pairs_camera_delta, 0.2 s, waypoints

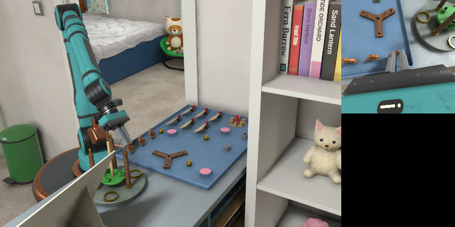R -162 107 1374, 52 84 -15, -56 20 -80, 10. Camera 1494, -6 -91 -42

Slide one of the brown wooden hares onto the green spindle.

position x=-3 y=-24 z=-15 rotation rx=+0.0 ry=+0.2 rz=+0.1 grip=-3
